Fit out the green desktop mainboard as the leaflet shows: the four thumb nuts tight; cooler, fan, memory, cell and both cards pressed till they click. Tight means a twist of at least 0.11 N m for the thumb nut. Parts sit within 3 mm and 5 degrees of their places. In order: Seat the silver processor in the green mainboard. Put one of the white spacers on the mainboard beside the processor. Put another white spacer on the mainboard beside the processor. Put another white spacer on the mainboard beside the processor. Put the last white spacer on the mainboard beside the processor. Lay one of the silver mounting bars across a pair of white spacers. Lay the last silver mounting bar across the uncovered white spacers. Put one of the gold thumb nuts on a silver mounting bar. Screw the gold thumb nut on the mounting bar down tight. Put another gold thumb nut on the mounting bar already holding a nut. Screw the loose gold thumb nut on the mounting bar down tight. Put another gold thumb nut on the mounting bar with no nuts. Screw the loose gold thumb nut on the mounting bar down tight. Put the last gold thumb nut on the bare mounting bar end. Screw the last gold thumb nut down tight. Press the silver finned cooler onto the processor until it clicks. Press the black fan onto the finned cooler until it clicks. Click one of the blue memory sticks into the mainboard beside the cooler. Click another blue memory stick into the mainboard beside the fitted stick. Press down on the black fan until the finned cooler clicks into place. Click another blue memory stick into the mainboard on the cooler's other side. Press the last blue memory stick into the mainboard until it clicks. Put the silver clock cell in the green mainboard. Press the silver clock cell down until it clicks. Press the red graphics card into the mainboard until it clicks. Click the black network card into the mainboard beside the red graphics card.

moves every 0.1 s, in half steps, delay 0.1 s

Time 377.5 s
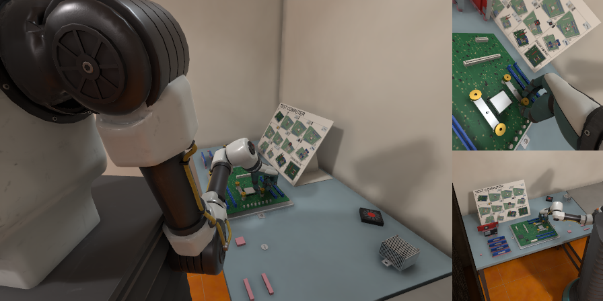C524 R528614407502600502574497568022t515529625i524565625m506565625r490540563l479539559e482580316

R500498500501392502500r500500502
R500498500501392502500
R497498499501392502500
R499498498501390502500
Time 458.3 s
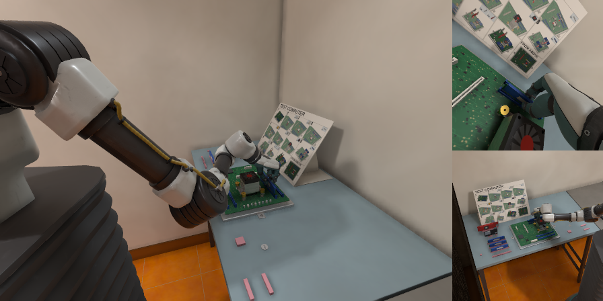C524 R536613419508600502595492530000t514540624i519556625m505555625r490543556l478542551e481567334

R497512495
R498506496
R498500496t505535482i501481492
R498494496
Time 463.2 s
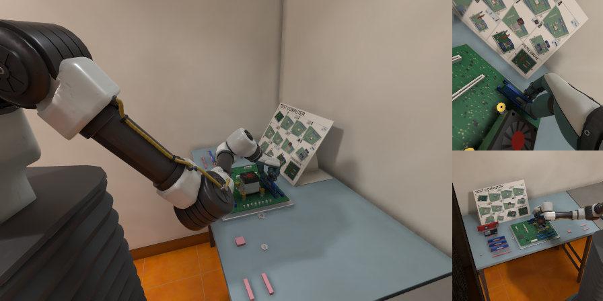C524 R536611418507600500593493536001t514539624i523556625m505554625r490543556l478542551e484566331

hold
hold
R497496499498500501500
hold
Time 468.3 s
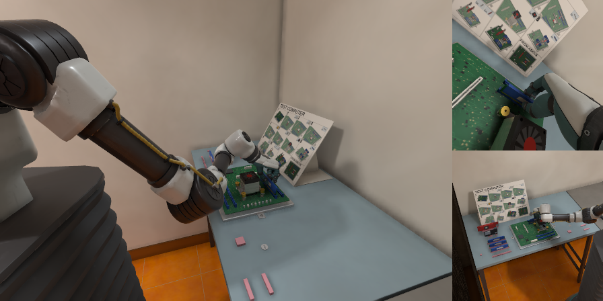C524 R536614419508600498597493525000t513541623i523556625m505556626r490543556l478542551e479567338

R491528495497506504500
R491528495497494504500
R489526496499486503500
hold
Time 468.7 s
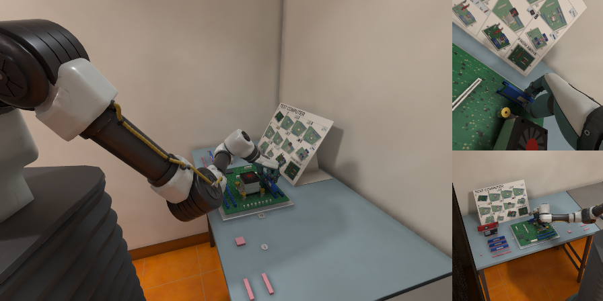C524 R536614419508600498597493524000t513542623i523557625m505557626r490543556l478542551e479567339

hold
hold
R492526497
R492528497
R489528496
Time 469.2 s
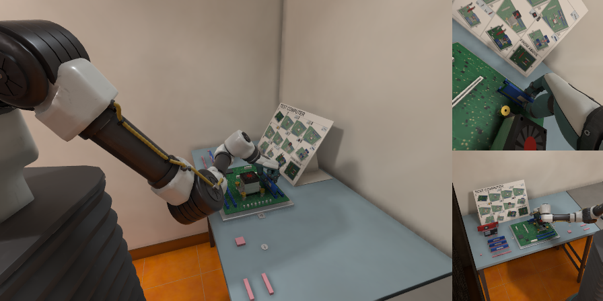C524 R536614419508600498596493527000t513542623i523557625m505557626r490543556l478542551e479567338

R488528497498498505500
R488528497498488505500
R489528496497478504500
R492528497497482504500
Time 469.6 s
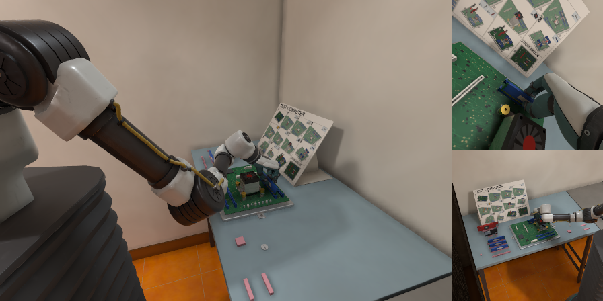C524 R535614419508600499595493531000t513543623i523558626m505557626r490543556l478542551e480567337

hold
R496528500498510505500
R496528502497522504500
R496526500497530504500
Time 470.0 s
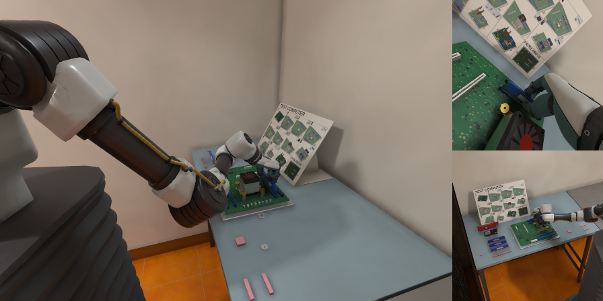C524 R536614419508600499594493533000t514543623i523558626m505557626r490543556l478542551e481567335

R493526499497528504500
R492526497499520503500
R489526496499508503500
R488524494499492503500
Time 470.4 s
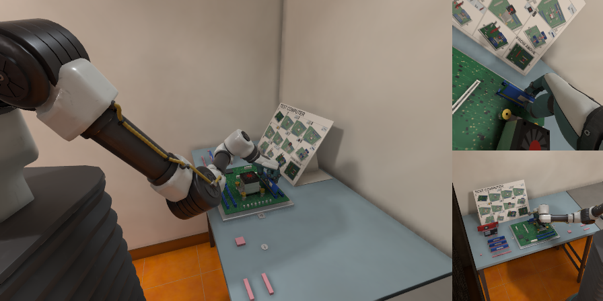C524 R536614420508600498598493518000t512544622i523558626m505559627r490543556l478542551e478567341

R488524494497480504500
R489524496497482504500
hold
hold
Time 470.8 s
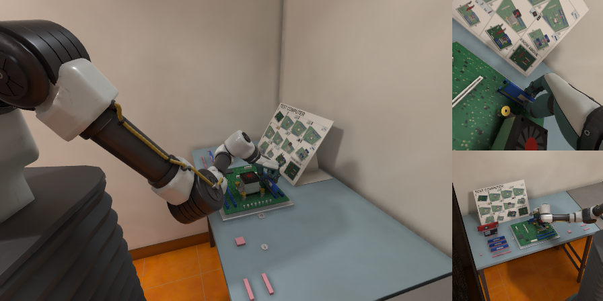C524 R536614419508600498596493527000t513544622i523559626m505559627r490543556l478542551e479567338

R492516497
R492508497
R492500497
R493494499
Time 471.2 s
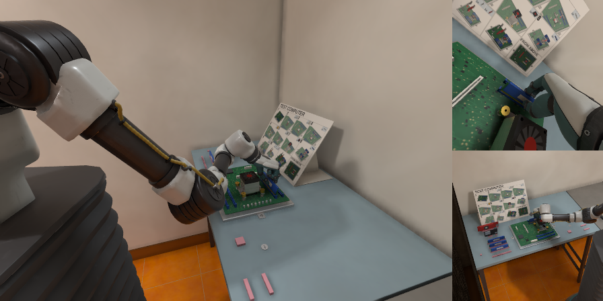C524 R536614419507600498596494527000t513544622i523559626m505559627r490543556l478542551e480567338

R495494498
hold
hold
R496490500
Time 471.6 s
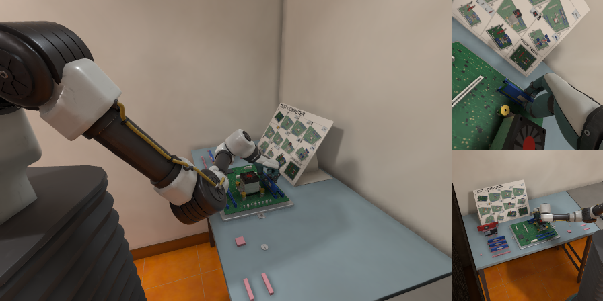C524 R535614419507600497596494527000t514543623i523558626m505558627r490543556l478542551e480567337

R496486500
R496480500
R497478499
R497480499t505533482i497482492m499479489
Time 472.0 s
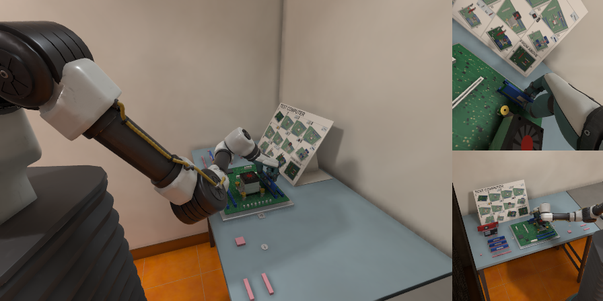C524 R535612419507600497596494527000t514542623i523558626m505557627r490543556l478542551e480567337

R499484498
hold
hold
hold
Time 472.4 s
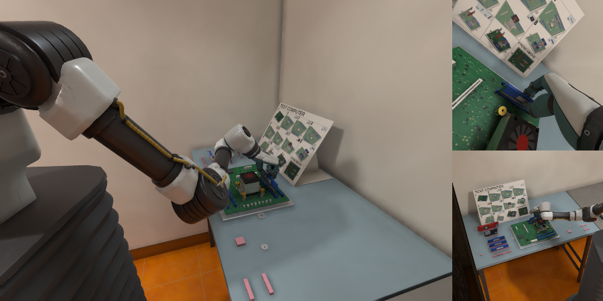C524 R535610419506600497596495527000t514542623i523557625m509558627r490543556l478542551e481566337

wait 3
Rt506534481i497483493
hold
hold
R497498499499504494500
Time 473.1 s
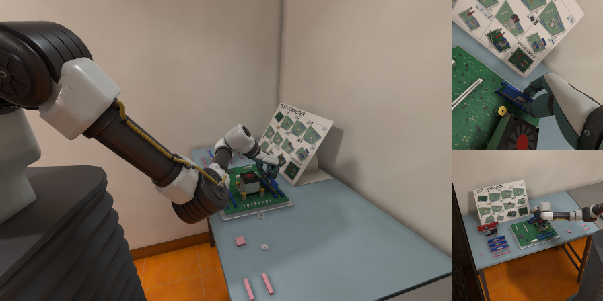C524 R535610419506600497596495527000t515542623i525557625m509558627r490543556l478542551e481566337

R495500498500512482500
R492504497499514479500
R494506496499510485500
R496508497i496484493m496478487
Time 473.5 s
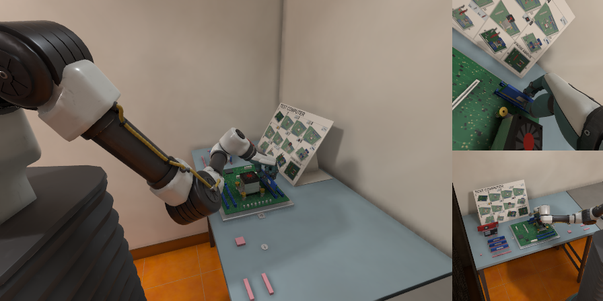C524 R535610419516599496597485521000t515542623i525557625m509558627r490543556l478542551e477569338

R499508498501502497500
R499510498
R498508501m498479488
R497510499
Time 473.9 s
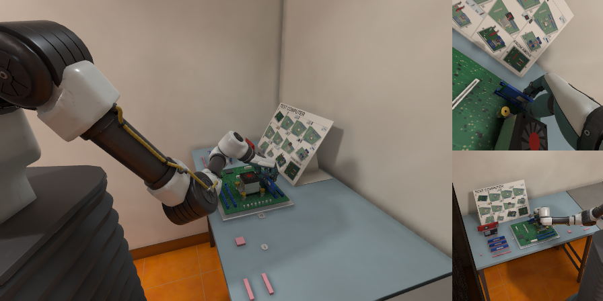C524 R535613419518598496597483519000t514542623i525557626m506558627r490543556l478542551e475569339

R496512497
R497514495
R496516495
R497496499
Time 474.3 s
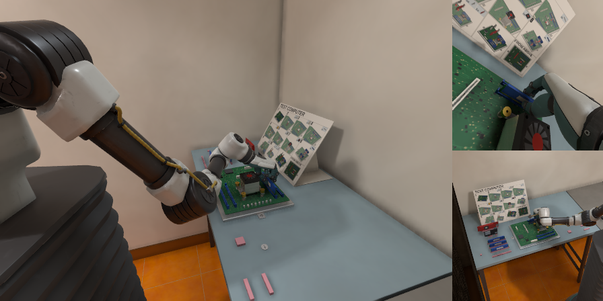C524 R535614419518598496597483519000t515542623i525557626m508558627r490543556l478542551e475570339

hold
hold
R496496497
hold
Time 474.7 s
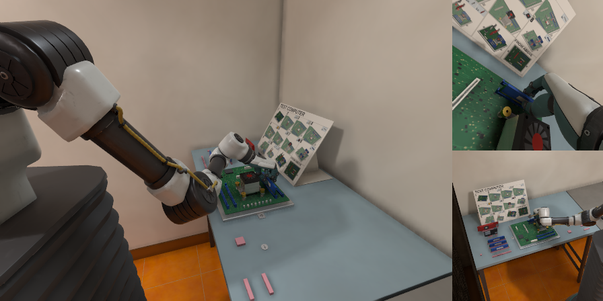C524 R535614419517598496597484519000t515542623i525557626m508558627r490543556l478542551e475570339

hold
R496500497
R494504496500502500500
R494508496
R494512496
R494516496t507534480i496485494m497478488
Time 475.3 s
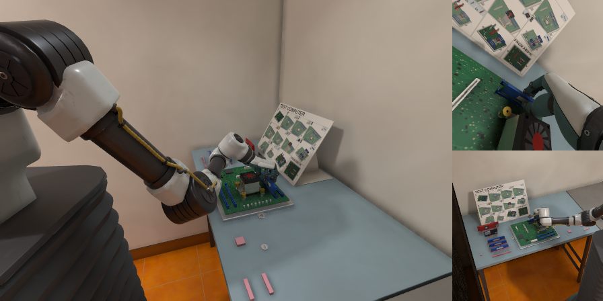C524 R535614419517598496597484518000t514543623i525557626m508558627r490543556l478542551e475570340

R493520495
R491524495
R490526494
R490526494t506531483i496481491
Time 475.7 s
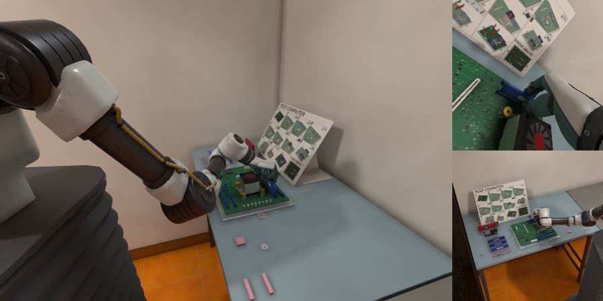C524 R535614419518598496597483518000t513544623i524558626m506559627r490543556l478542551e475570340

hold
hold
R490526494
R490528494
R489528492
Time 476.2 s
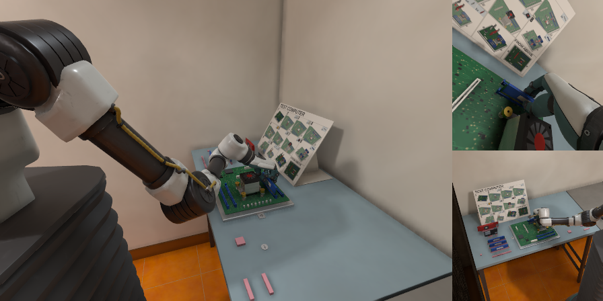C524 R535614419518598496597483518000t513544623i524558625m505559627r490543556l478542551e475570340

R488526493
R487526491498494501500
R487526491497488499500
R489526492498488501500
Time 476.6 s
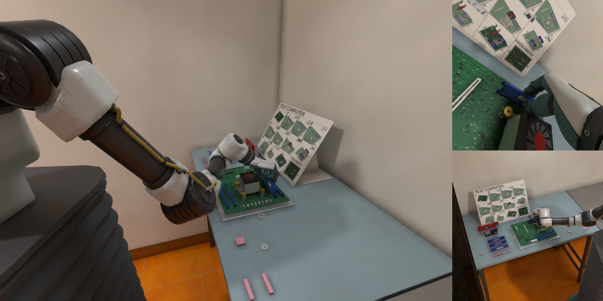C524 R535614419518598497596483521000t513544622i524559626m505559627r490543556l478542551e475570340

R492526493498496501500
R495526494499506503500
R496526495496514502500
R496526495497518504500
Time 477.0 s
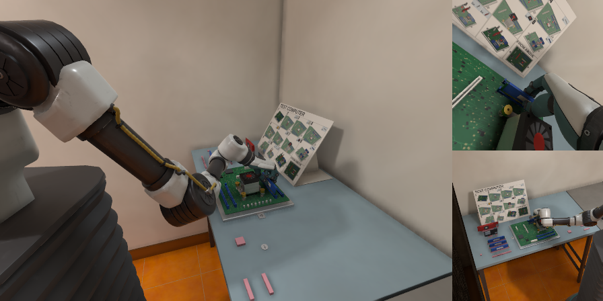C524 R535614419519598497596482521000t514544623i524559626m505559627r490543556l478542551e475570338

R493526495497518504500
R492526493499514503500
hold
R491526491497496504500
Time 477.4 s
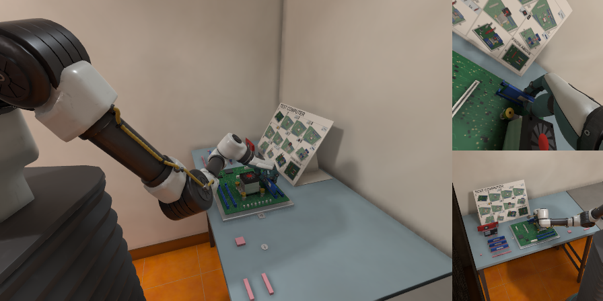C524 R535615419519598496598482512000t513544622i524558625m506560627r490543556l478542551e473570343

R491524491497488504500
R491524491497488504500
hold
hold
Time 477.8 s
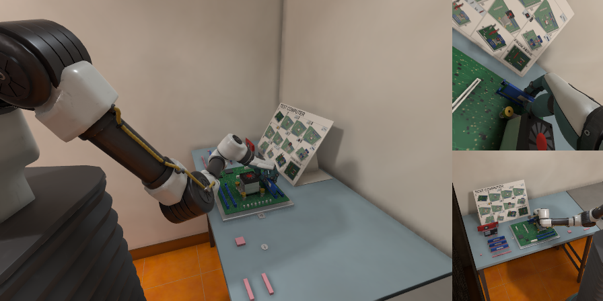C524 R535615419519598496597482518000t513544622i524559625m505560627r490543556l478542551e474570341

R492526493
hold
R489526492
R487526491
R487526491497488504500
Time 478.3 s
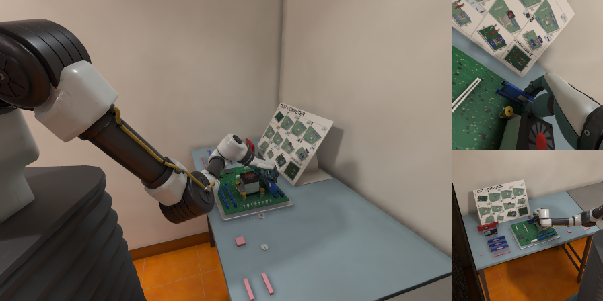C524 R535615419519598496597482518000t513544622i524559625m505560627r490543556l478542551e474570341

R487526491497478504500
R491526491
R495520494
R496520495499510503500
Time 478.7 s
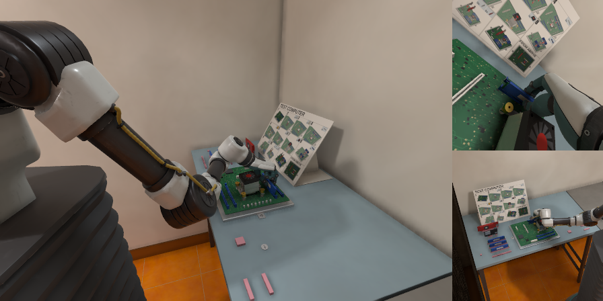C524 R535615419519598497595483527000t514544622i524560626m505559627r490543556l478542551e475570337

R498520496499522503500
R498520496498528501500
R496520497498528501500
R495520494498520501500
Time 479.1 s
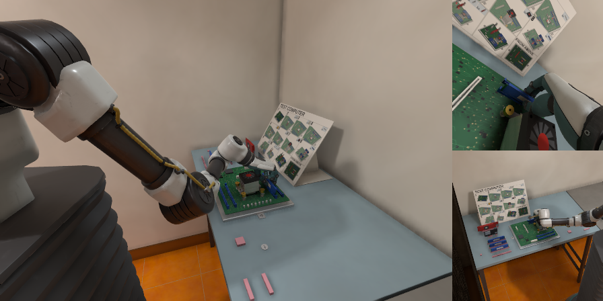C524 R535616419519598496597482517000t513544623i524558625m505559627r490543556l478542551e474570341

R492520493497508504500
R492518493497492504500
R492518493497482504500
R491518491499484503500
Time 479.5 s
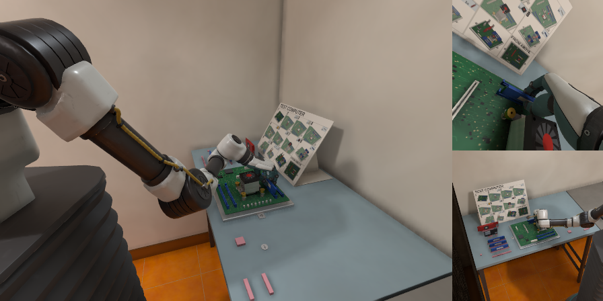C524 R535616419519598495598482511000t512544622i524558625m506560627r490543556l478542551e473570343

hold
hold
hold
R495512494
R495506494
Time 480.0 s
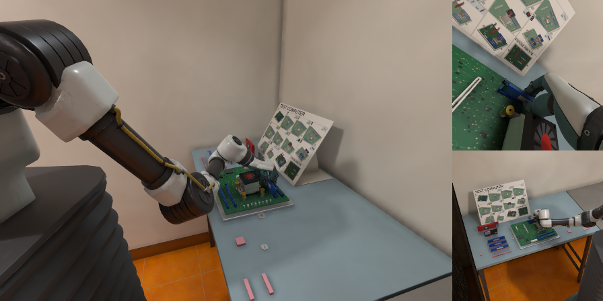C524 R535616419519598496597482518000t513544622i524558625m505560627r490543556l478542551e474570340

R495498494
R495492494
hold
hold
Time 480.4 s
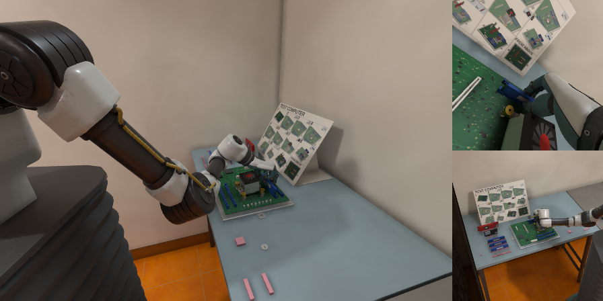C524 R535615419518598496597483518000t514544623i524558625m506559627r490543556l478542551e474570340

hold
hold
R496494495
hold
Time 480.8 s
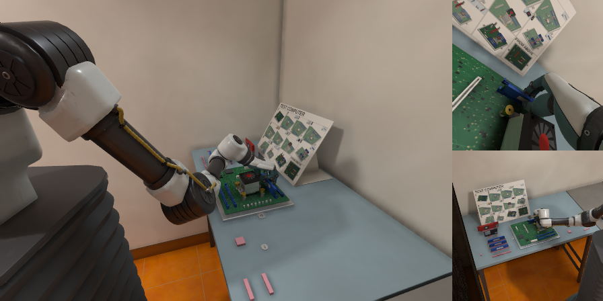C524 R535615419518598496597483518000t514543623i525558625m506559627r490543556l478542551e474570340

Rt504531483
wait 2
R496492495t502517493i498490497m500488495
R496490495t501500500i500501500m500500501
R496490495t500498500i500502500m500502500
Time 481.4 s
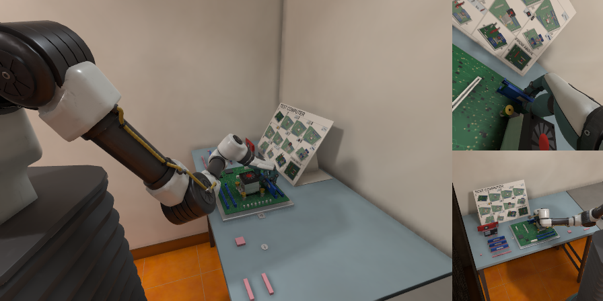C524 R535615419518598496597483518002t514542623i525558626m506559628r490543556l478542551e474570340

R496488495t500497499i500504499m499504499
R496488497
R497486499t500497500i500502500
R498476501i500500501
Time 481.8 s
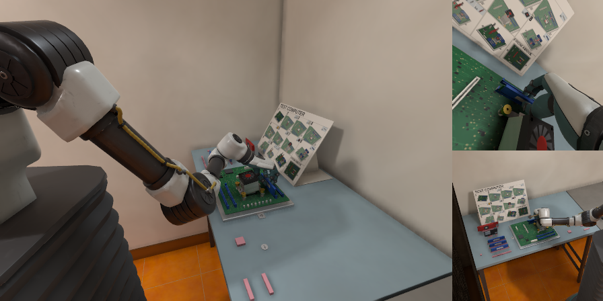C524 R534614418518598495597483518008t514540622i525562625m505564627r490543556l478542551e474570339

R498460501t500493501m500502499r500499502l500499501
R497440499t500491502i499500500m501501499r500497503l501498505
R499426498t501491501m501500499r500498506l500499504
R499424498t501496501m501498500r500499504l501498504
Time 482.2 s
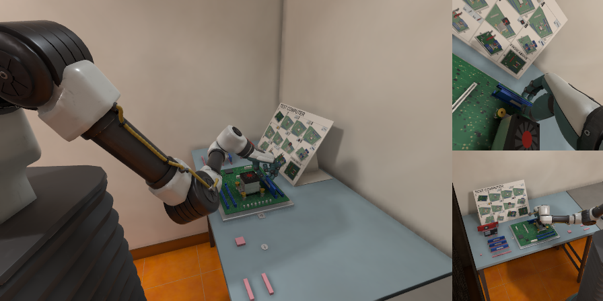C524 R534606418518598496597483518016t514533624i524563626m506565626r490541558l478540554e476569339

R499430498m500498499l501499504
R497456499t500501500r500500502l501499504
R498480501r500500502
Rr500500502
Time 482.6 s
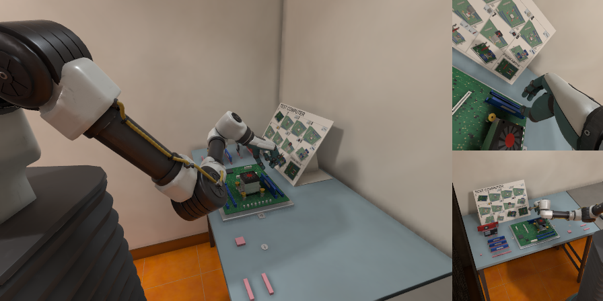C524 R534595418518598496597483518018t515530624i524563626m506563625r490540563l479539558e481566339

Rr500500502
Rr500500502l500500501
Rr500500502
B501500501
B506501510
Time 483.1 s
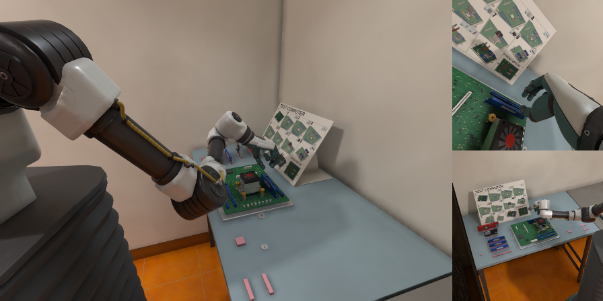C524 R534595419518598496597483518017t515531624i524563626m506563625r490540566l479539560e481566339

B516502526
B527504544
B535505558
B539506564
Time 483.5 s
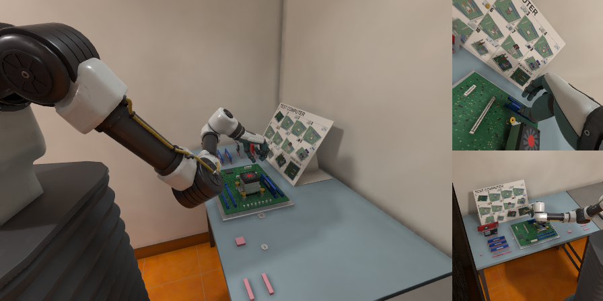C524 R524594437518598498595483526017t515531624i524563626m506563625r490540566l479539560e478566351

B539506564
B535505558
B526504545
B515502525
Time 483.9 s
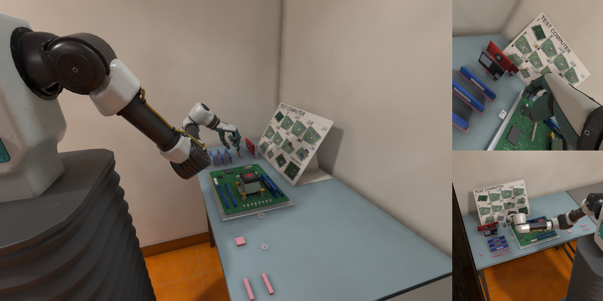C524 R500595476519598500589483542017t515531624i524563626m506563625r490540566l479539560e469566381

hold
hold
hold
hold
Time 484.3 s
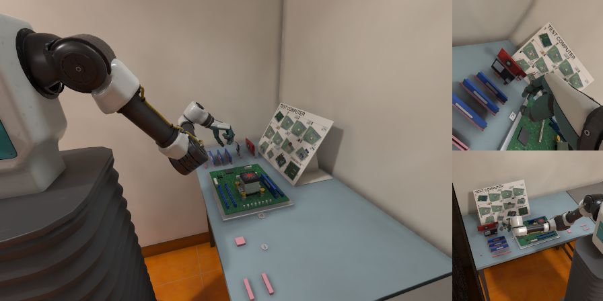C524 R496595479518598501588483544017t515531624i524563626m506563625r490540566l479539560e467566388

hold
hold
hold
hold
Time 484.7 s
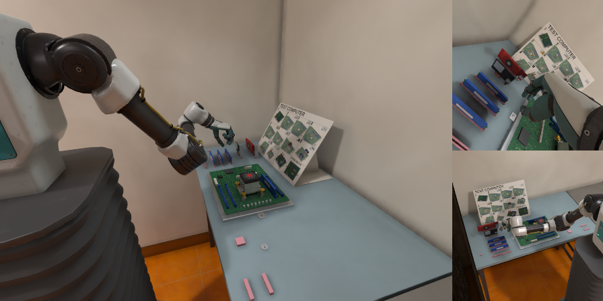C524 R495595480518598501588483545017t515531624i524563626m506563625r490540566l479539560e466566389

hold
R481506511501506502500
R463520529503512505500
R441534548503518510500
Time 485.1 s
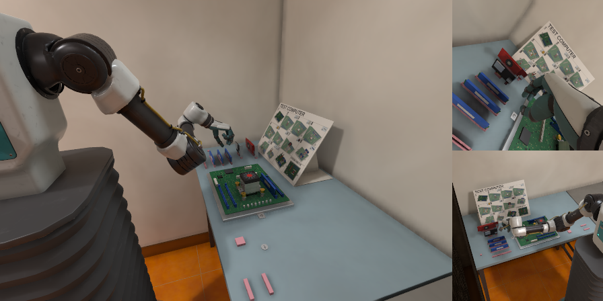C524 R494596481517598501589484542017t515531624i524563626m506563625r490540566l479539560e465567389

R432540557503520512500
R428544559503520512500
R436544551505520511500
R455540535503514507500
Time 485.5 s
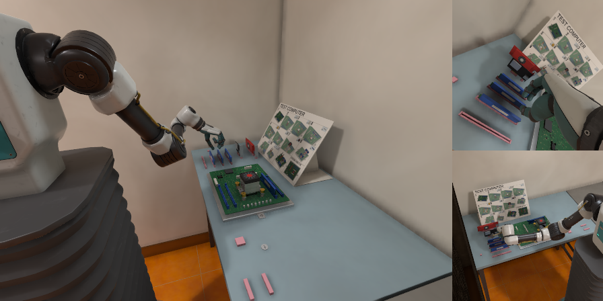C524 R481605492510600501595491530017t515531624i524563626m506563625r490540566l479539560e448566402

R475534517503510505500
R491520504
hold
hold
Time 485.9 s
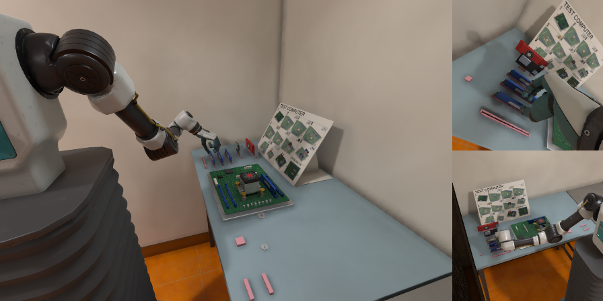C524 R476611496506600501597493524017t515531624i524563626m506563625r490540566l479539560e441564408

hold
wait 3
R497514499
R496528500
R496534500
